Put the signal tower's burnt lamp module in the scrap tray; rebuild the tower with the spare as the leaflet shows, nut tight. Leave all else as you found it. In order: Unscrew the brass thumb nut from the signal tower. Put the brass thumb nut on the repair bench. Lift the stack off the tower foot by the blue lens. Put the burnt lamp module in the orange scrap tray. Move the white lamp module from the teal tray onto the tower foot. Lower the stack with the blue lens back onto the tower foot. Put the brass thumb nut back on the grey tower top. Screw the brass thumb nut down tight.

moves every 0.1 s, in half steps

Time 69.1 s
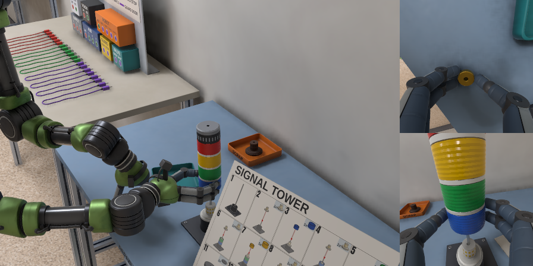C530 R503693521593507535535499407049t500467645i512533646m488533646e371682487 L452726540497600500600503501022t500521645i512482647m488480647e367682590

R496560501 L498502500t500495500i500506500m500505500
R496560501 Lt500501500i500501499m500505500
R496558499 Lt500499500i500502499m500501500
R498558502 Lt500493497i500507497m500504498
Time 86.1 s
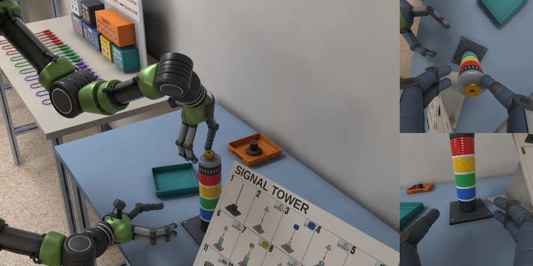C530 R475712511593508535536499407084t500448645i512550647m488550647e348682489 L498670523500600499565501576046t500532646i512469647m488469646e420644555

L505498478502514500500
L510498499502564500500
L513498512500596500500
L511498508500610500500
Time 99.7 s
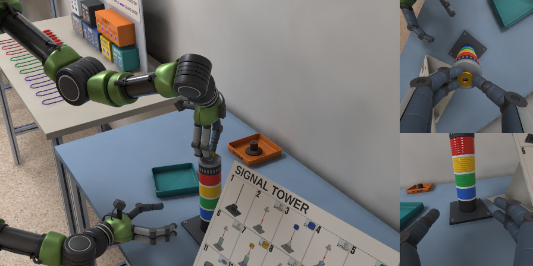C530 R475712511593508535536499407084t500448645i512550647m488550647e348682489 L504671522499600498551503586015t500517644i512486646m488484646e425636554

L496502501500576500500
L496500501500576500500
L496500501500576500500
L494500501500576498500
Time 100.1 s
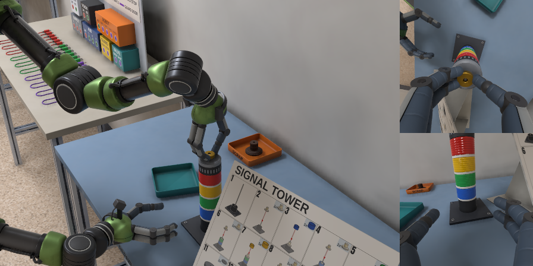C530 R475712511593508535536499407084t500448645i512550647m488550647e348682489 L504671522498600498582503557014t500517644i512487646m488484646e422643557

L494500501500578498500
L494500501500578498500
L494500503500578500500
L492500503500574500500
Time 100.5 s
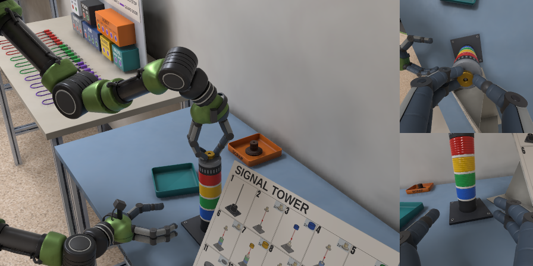C530 R475712511593508535536499407084t500448645i512550647m488550647e348682489 L505671522498600499598502518014t500517644i512487646m488485646e420648560

L491500505500560500500
L493500505500546500500
L493500505500536500500
L493500505500530500500
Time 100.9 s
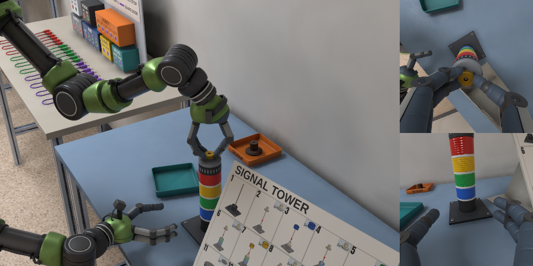C530 R475712510593508535536499407084t500448645i512550647m488550647e347682489 L505671522498600500600502491014t500518645i512487646m488486646e419650563

L493500507500528500500
L493500507500526500500
L493500507500520500500
hold
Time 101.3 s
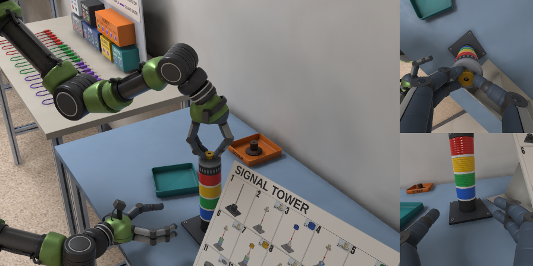C530 R475712510593508535536499407084t500448645i512550647m488550647e347682489 L504671522498600500597502476014t500518645i512487646m488487645e419651564

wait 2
Li500525488m500521490
hold
Lt500483493i500513495m500511495
Lt500501500i500501500m500501500
L493498507t500501500i500499500m500499500
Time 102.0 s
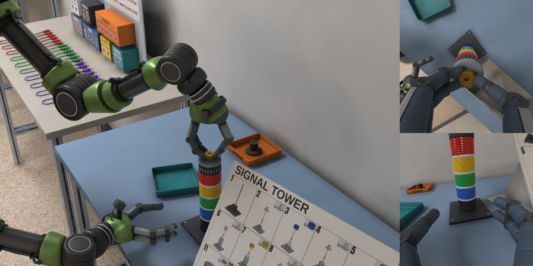C530 R475712511593508535536499407084t500448645i512550647m488550647e347682489 L504671522499600500597501474016t500520645i512486646m488487646e419651564

L495498507t500502500i500497500m500497500
L497498504500484502500t500501500i500496500m500496500
L497498504500450502500t500504499i500491500m500492500
L498496502500418502500t500505499i500492500
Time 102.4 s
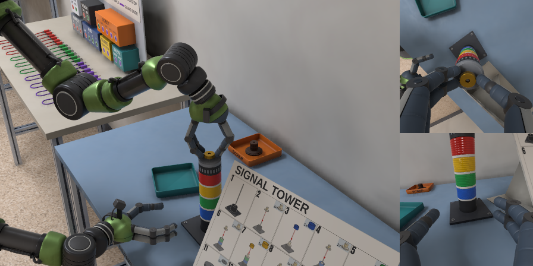C530 R475712511593508535536499407084t500448645i512550647m488550647e348682489 L504670523497600500599503489027t500525645i512481646m488480646e419651564

L498496500500402500500t500505500m500494501
L498496498502398498500t500500501
L498498500502396498500
L498498500502396498500i500499500
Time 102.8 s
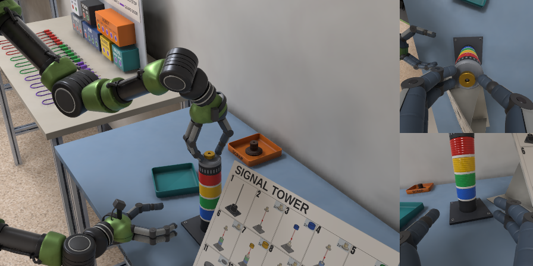C530 R475712511593508535536499407084t500448645i512550647m488550647e348682489 L504670522498600499589503546033t500526646i512476646m488476647e421646559

L500498500500396498500
L500496502500398500500
L500498502500398500500
L500496502502414500500
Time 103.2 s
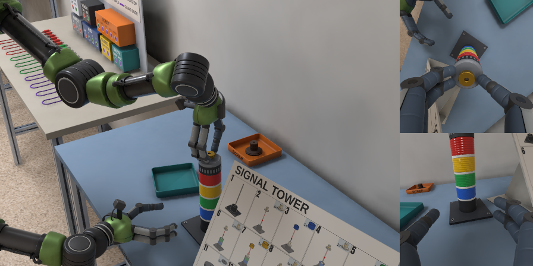C530 R475712511593508535536499407084t500448645i512550647m488550647e348682489 L504670522499600497549503587033t500526646i512476646m488476647e425637554

L500496502502446500500
L497496504
hold
hold
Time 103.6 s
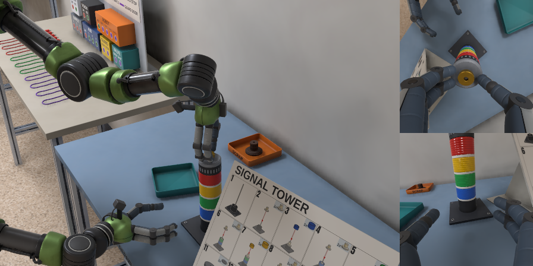C530 R475712511593508535536499407084t500448645i512550647m488550647e348682489 L504670522499600498534502594033t500526646i512476646m488476647e427632553

hold
Lt500495500i500504500m500504500
Lm500505500
Lt500495500i500504500m500505500
L498498502t500495500i500505500m500505500
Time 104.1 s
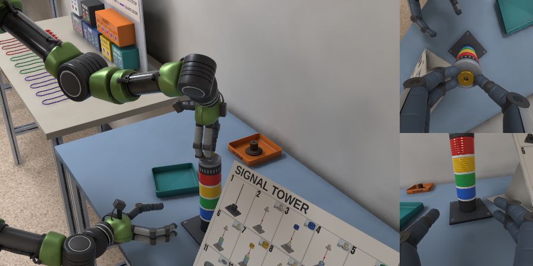C530 R475712511593508535536499407084t500448645i512550647m488550647e348682489 L504670522499600498534503594024t500521646i512479646m488480647e427632553

Lt500495500m500505500
Lt500499500i500504500m500505500
Li500505500m500501499
Lm500500499
Lt500497499i500500499m500502499
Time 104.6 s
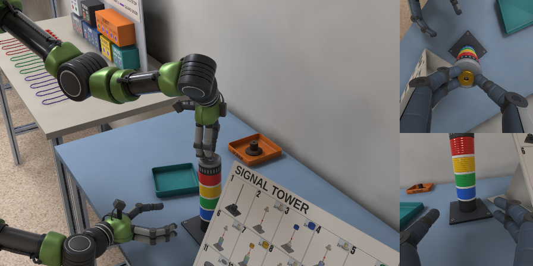C530 R475712511593508535536499407084t500448645i512550647m488550647e348682489 L504670522499600498534503594019t500520646i512484646m488483646e428632553

Lt500485495i500508497m500511497
Lt500476489i500516493m500519493
Lt500475488i500517493m500519492
Li500517493m500520492
Lt500474487i500520491m500522490
Lt500472485i500522490m500525489
L498500500t500469483i500524489m500527488
hold
L498502500i500523489
Lm500526487
hold
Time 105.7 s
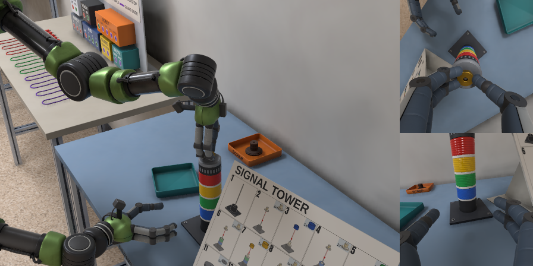C530 R475712511593508535536499407084t500448645i512550647m488550647e348682489 L504670522499600498533503594015t500517645i512486646m488485646e428632553

hold
L498502500500524500500
L498502500500548500500
L496502501500566498500
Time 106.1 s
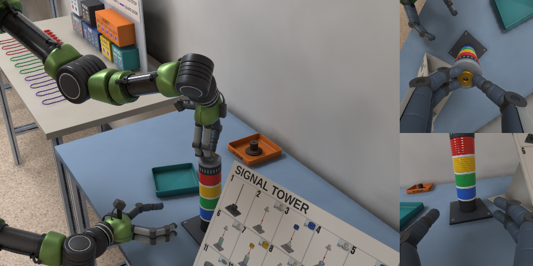C530 R475712511593508535536499407084t500448645i512550647m488550647e348682489 L504670522499600497547503588015t500517645i512486646m488485646e427634553

L496502501500574498500
L494502501500576500500
L494502503500578500500
L491502505502578500500i500525488m500522490
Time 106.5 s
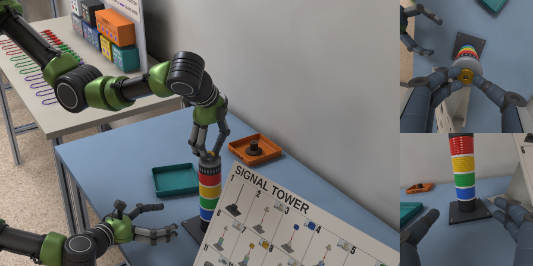C530 R475712510593508535536499407084t500448645i512550647m488550647e348682489 L505670521498600498575503566014t500517645i512484646m488489645e423641556

L489502507500578500500
L489502509500578500500i500528487m500517492
L488502513500576500500
L488500513502576500500t500469482i500526488m500515491
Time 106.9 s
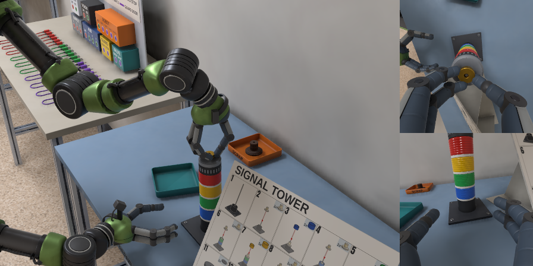C530 R475712510593508535535499407084t500448645i512550647m488550647e347682489 L505671520498600499597503523011t500517645i512483646m488495643e420647559

L490500515502576500500
L490500517502576500500
L492500517500574500500m500508496
L492500517500554500500
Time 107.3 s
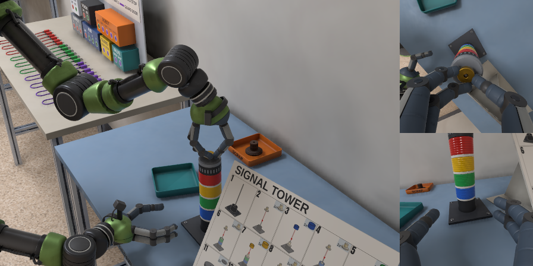C530 R475712510593508535536499407084t500448645i512550647m488550647e347682489 L505671520497600500598503481007t500516644i512482646m488503639e419650562

hold
hold
hold
hold
L495496505500500500500
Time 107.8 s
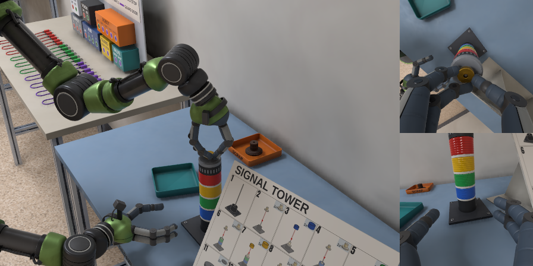C530 R475712510593508535536499407084t500448645i512550647m488550647e347682489 L504671520498600500596502473006t500516644i512482646m488504639e419651564

hold
hold
hold
L496498501500500500500
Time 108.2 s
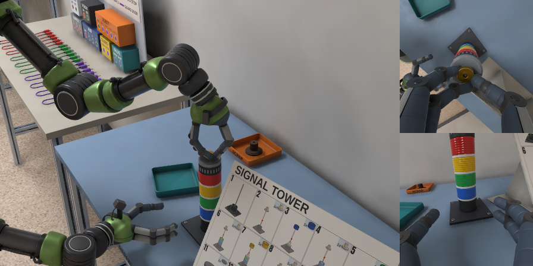C530 R475712511593508535536499407084t500448645i512550647m488550647e347682490 L505671520498600500596502474006t500515644i512481647m488504639e419650563

hold
Lt500472484i500529487m500502499
hold
L496498501
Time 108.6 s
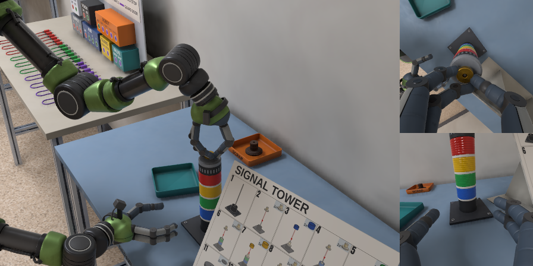C530 R475712511593508535536499407084t500448645i512550647m488550647e347682490 L505671520497600500597502474004t500515643i512481647m488506638e420650563

hold
hold
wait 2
L492498511t500484493i500518494
L490500517502500498500t500499500i500502500m500501500
